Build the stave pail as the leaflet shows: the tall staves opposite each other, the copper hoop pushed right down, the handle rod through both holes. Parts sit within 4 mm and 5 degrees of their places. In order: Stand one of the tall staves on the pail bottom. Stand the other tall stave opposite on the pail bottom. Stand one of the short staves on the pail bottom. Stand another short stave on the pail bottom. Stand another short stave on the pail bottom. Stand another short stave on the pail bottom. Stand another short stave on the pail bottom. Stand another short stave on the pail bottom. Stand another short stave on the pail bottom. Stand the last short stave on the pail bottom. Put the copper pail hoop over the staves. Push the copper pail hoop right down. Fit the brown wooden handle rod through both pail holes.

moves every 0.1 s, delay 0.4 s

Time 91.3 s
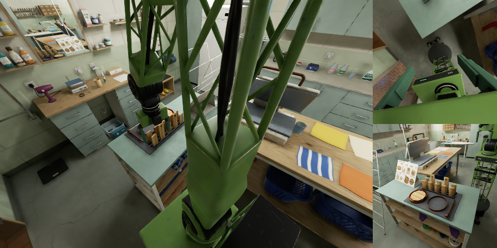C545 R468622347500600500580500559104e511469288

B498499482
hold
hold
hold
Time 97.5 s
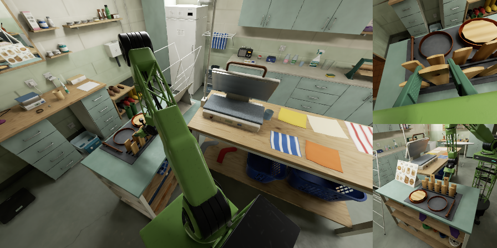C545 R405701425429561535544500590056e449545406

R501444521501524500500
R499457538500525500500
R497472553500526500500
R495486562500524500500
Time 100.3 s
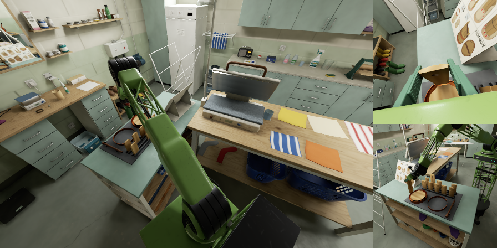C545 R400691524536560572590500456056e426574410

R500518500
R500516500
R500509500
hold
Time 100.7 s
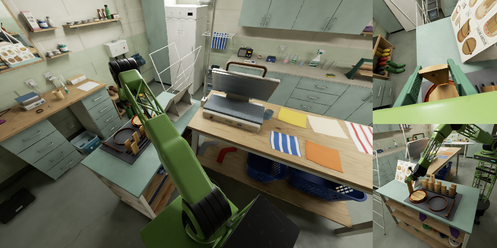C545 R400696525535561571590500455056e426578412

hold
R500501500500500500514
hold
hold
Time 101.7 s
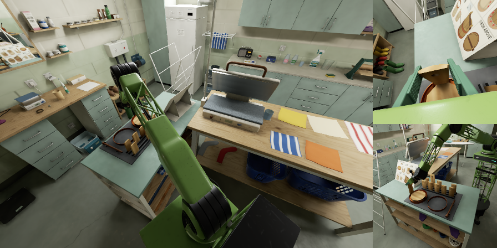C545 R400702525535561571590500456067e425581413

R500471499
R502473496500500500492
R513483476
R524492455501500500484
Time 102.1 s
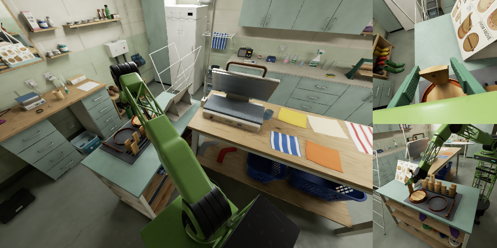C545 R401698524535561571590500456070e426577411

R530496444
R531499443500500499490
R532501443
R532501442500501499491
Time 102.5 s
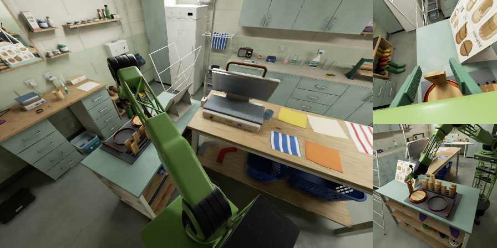C545 R404689517535561571590500456060e428564406

R532502442
R530503444500501500494
R526502453
R520501464500501499500
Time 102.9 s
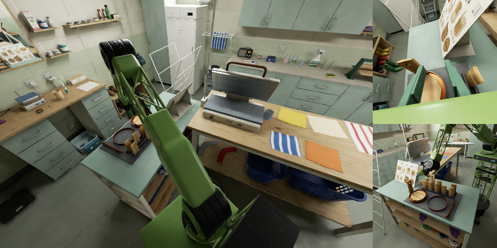C545 R418688492535559573590500456042e431549397

R511502481
R504502494
R501501500
hold
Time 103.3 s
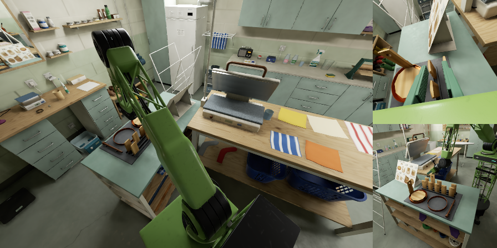C545 R430688469535559573590501456032e431542392

R500502500
R500514500
R500526500
R500530501
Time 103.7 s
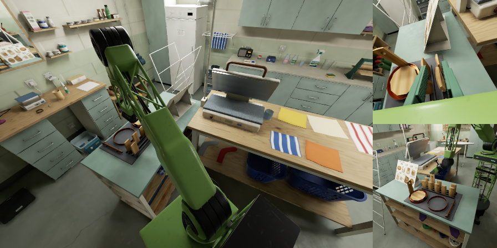C545 R431689466536559573590500456032e431542391

R500526500
R501517500
R500509500500500500476
hold
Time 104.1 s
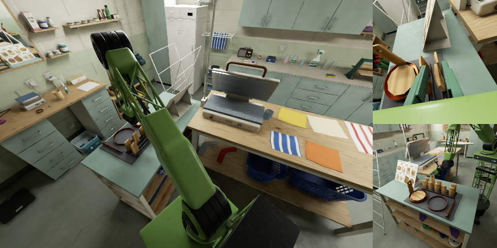C545 R431696466536559572590500455032e428549395

hold
hold
hold
hold
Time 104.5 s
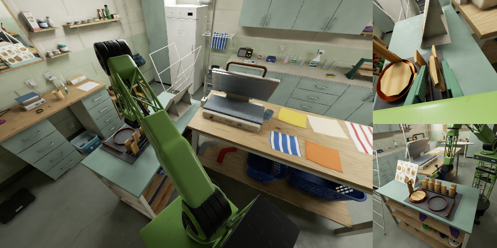C545 R432703466536559572589500455026e426554397

R500497500500500500495
R500484500
R500467500500498500500
R498453500500489500500
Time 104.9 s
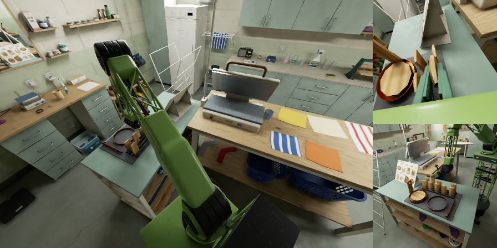C545 R432703466536559572589500455013e426554397

R494446502500479500500
R488446504500473500500
R481449506500471500500
R471460510500471501500
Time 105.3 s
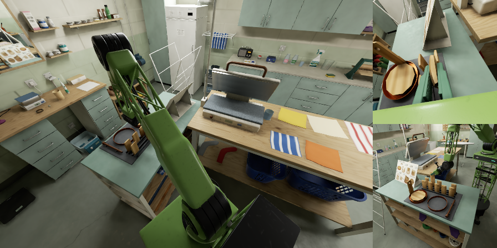C545 R431690466531559575593500462013e432542392

R460472514500471501500
R454484516500472500500
R452493516500474500500
R452500516500476501500
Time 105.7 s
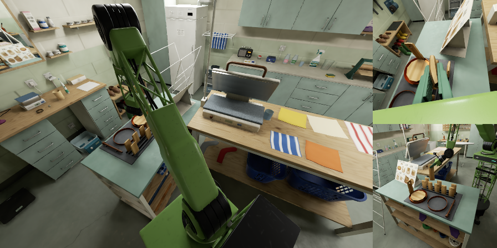C545 R422668469497559581600500503013e447523384

R456509514500477501500
R461516512500478500500
R465521511500479500500
R467526509499479501500
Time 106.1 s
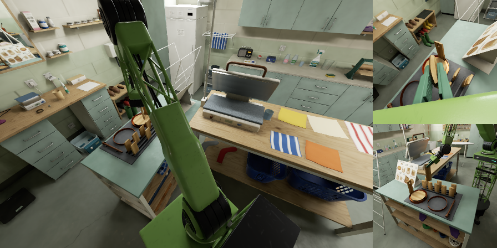C545 R402664476467559574591500541013e450523386

R469532507499478501500
R472538506500478500500
R476540505500479500500
R479537503500481501500
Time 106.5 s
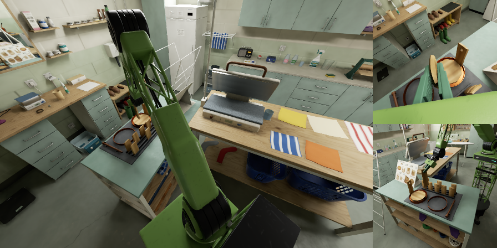C545 R386672481446559560574500568013e449533396

R485527502500486501500
R493514501
hold
hold
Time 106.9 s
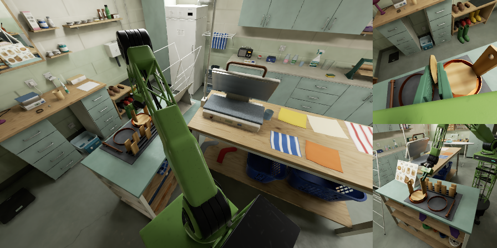C545 R375688483430559540549500587013e447550408

hold
hold
R500505500500499500500
R499511500
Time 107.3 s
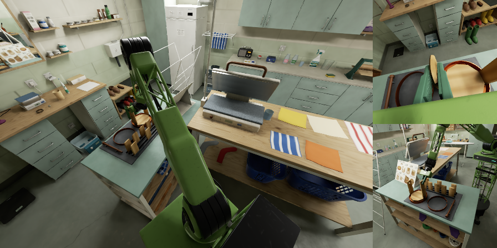C545 R374692483428559536545500590013e447553411

R499515501
R500516500
R500518500
R500517500
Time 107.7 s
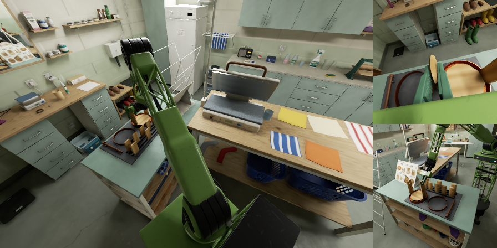C545 R374694483427559535544500590013e446555412

R500510500
hold
hold
R500501500499500500500
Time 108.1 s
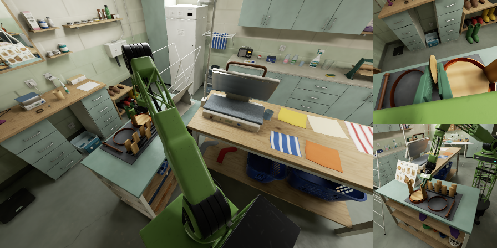C545 R373702483427559535544500590013e445561414

hold
hold
R500501500500500500513
hold
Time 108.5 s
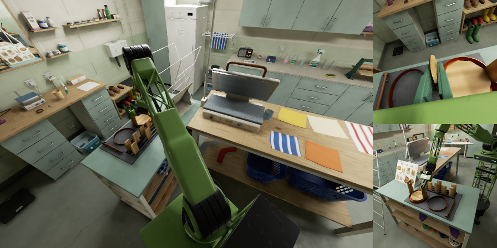C545 R373702484427559535544500590013e445562415

hold
hold
R500498500
R500488500
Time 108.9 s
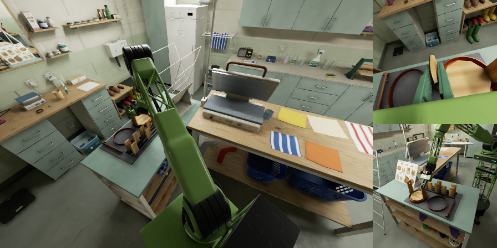C545 R374702484427558535544500590024e445562415

R500477499
R500472499
R501474496500500500508
R508483474
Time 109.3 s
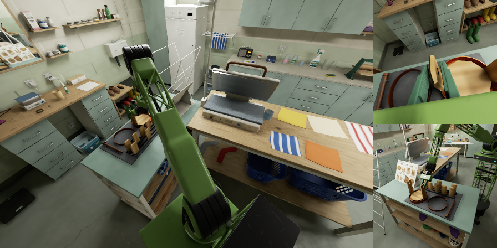C545 R374700483427558535544500590026e445560414

R515490450500500499515
R518497438
R518502436499500499510
R518507437
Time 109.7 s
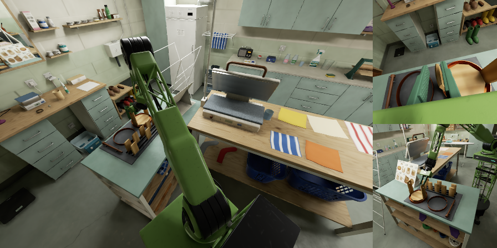C545 R375690478427558535544500590034e447550408

R518510437500500499510
R518515437
R517519438499499500509
R517521439
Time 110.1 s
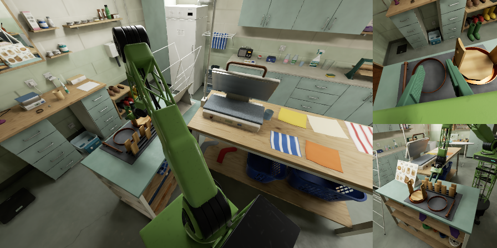C545 R383690451428560536544500590051e445541401

R517522441499500499506
R514519449
R511514461
R507509479
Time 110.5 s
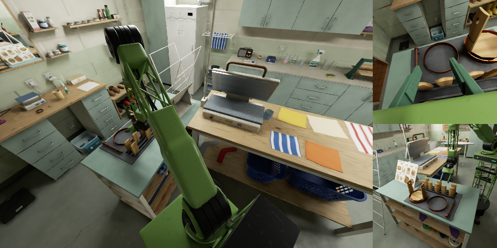C545 R391697423428560535544500590067e438544398

hold
R500500500
hold
R499502500
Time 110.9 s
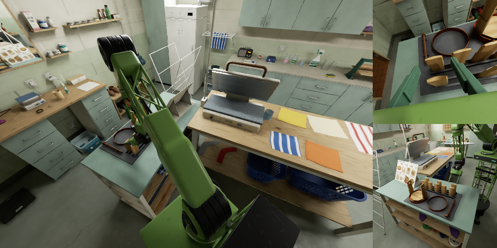C545 R396703406429561535544500590072e431550398

R499514499
R499527499
R499531500
R500527500
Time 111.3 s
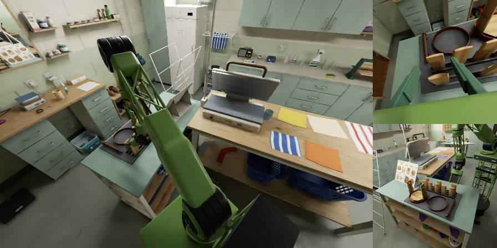C545 R396704406429561535544500590072e430551398

R501518499
R501509500500500500477
hold
hold
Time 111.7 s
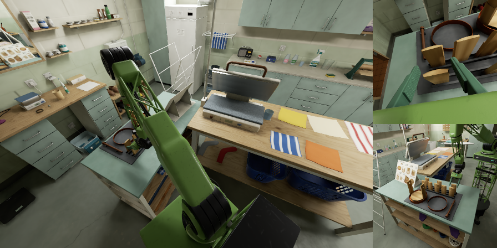C545 R395716406429561535544500590072e426564404

hold
hold
hold
R500498500500500500492
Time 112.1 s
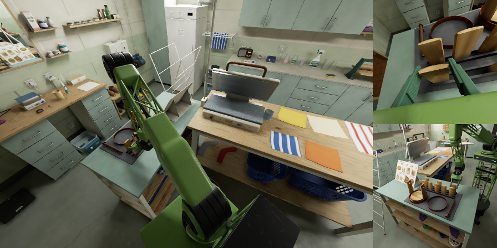C545 R396718406429561535544500590056e425567405

R500484500
R499467501
R498454505500499500500
R496449510500497499500
R495445513500497500500
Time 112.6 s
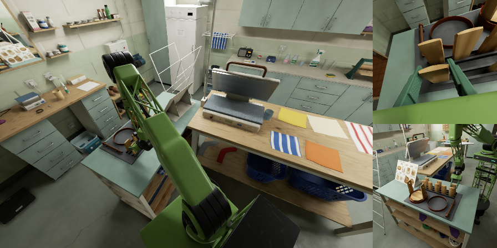C545 R396715406429561535544500590056e426564404

R495443514500497500500
R494444519500497500500
R492446525500497500500
R488453533500496500500
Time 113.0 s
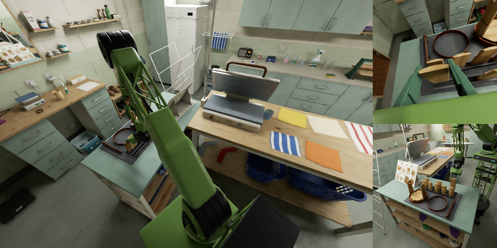C545 R394693410428561533542500591056e437539393

R485462542500496500500
R483475550500497500500
R481485554501497500500
R480493557501497501500
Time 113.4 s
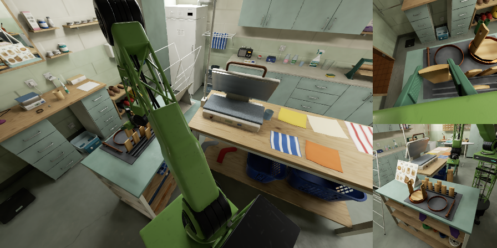C545 R390670421426561529537500593056e451518382

R480498558500497501500
R480500558500497500500
R480500557500498500500
R480500557501498501500
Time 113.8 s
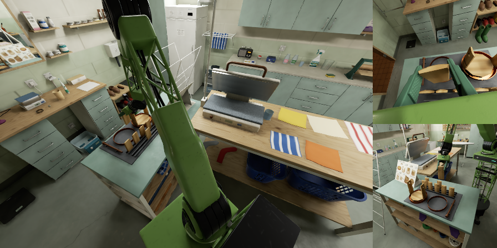C545 R382662444425561525532500595056e456519385

R480501557501497501500
R480502557500497501500
R480504556500497501500
R482517550500497500500
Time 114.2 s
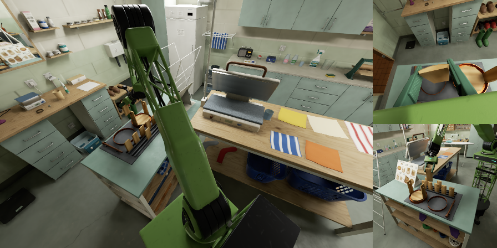C545 R374661470424561522527500596056e455530396

R485534542500497500500
R489549528500497501500
R494558514501497501500
R497562505501497501500
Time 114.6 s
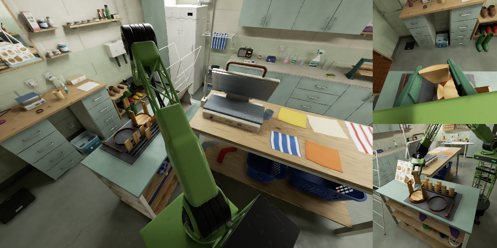C545 R365665495423562517522500598056e452546409

R498562502500497501500
R498554502
R499541502500499500500
R500524500500499500500
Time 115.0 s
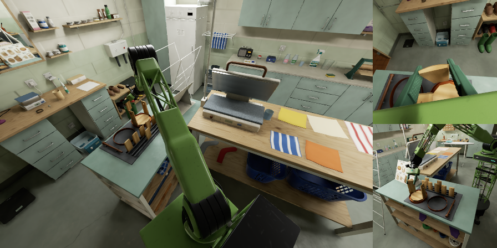C545 R362688503422561514517499599056e448568421

R500509500
hold
hold
R500505500
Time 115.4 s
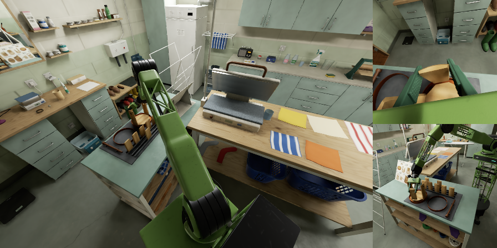C545 R362707504421561512515500599056e446583426

R500510499500499499500
R500514499
R500516499
R500518500
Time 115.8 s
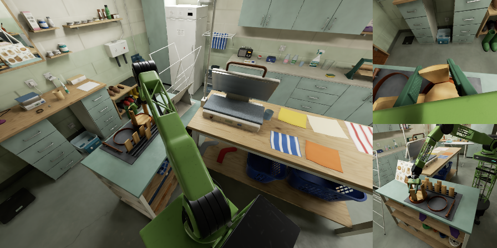C545 R362708504421561512515500599056e446584426

R500517500
R500510500
R500503500
hold
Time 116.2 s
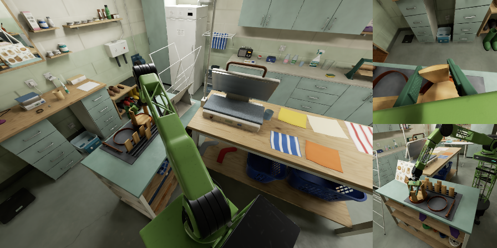C545 R362715504422561511514500599056e445589428

hold
R500501500500500500514
hold
hold
hold
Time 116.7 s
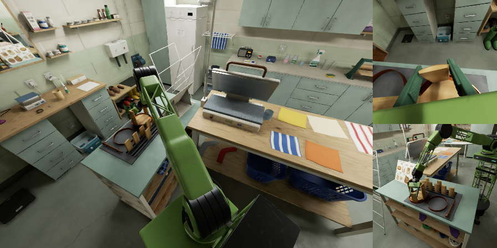C545 R362717504422561511514500599056e445591428

R500493500
R500482500
R500473500
R500471500
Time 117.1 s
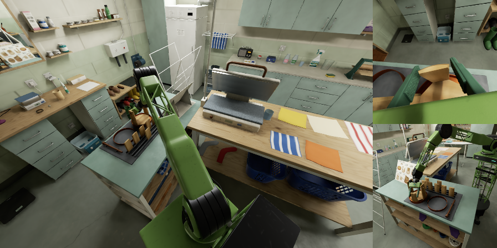C545 R362717504422561511514500599070e445591428

R501471500500505501496
R503469499500514502500
R505467498500520502493
R508471495499521501500
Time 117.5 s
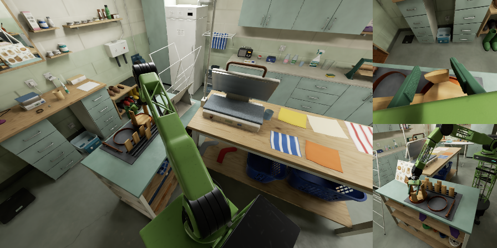C545 R362707504422561511514500599070e446584426

R512477492498521499500
R515481487498520498495
R518485481496520496500
R521490478494520495496
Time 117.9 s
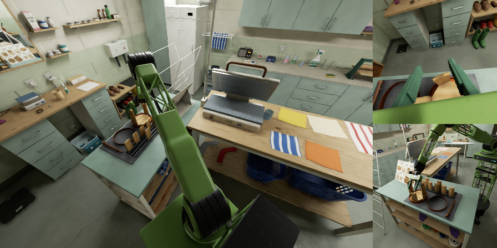C545 R364694503426559531540501592060e445567418

R521494476493518495500
R522499474492517494500
R522503474491517494496
R520505473489516495500
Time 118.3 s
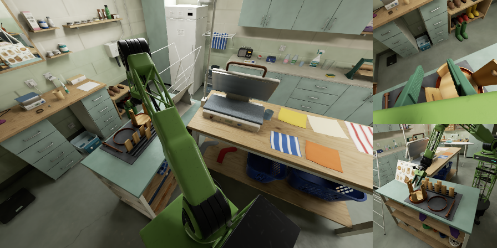C545 R372687495441565548566504575051e443551407

R520506475489515496500
R521507475488513495495
R523510468483508490500
R525513462478504486496
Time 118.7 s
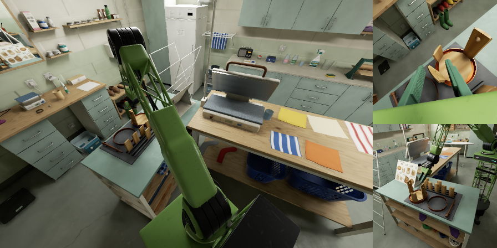C545 R382687483459575551583508555047e441542399

R522517467479509490500
R517518475483517496500
R515519479485522498496
R516520479486526498500
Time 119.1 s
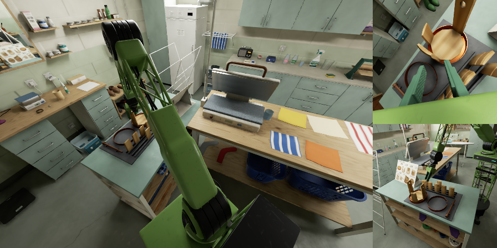C545 R392691469477591535591507541038e441537394

R516521478486529498500
R514520479486532497500
R513518481487533495500
R511515484489529495500
